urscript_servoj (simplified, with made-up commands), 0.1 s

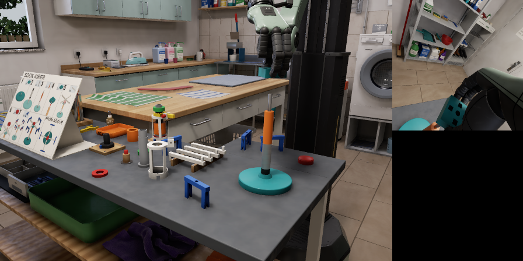R joints -14 35 89 22 -93 -31, 691 251 323, 1 0 -100, 61 79 1, 51, tips 20 20 149, 30 90 150, 8 90 150, -14 51 68. Torso joints 787. Base. Camera 1407 694 402, -67 -68 -28, -71 70 0
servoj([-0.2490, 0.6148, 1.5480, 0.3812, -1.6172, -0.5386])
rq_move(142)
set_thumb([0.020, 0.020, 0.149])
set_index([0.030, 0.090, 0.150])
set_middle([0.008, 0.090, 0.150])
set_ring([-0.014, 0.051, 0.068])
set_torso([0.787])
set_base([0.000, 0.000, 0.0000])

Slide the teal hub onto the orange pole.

servoj([-0.2467, 0.6173, 1.5430, 0.3844, -1.6169, -0.5393])
rq_move(175)
set_thumb([0.021, 0.036, 0.146])
set_index([0.030, 0.082, 0.149])
set_middle([0.008, 0.081, 0.148])
set_ring([-0.014, 0.050, 0.068])
set_base([-0.001, 0.000, 0.0002])
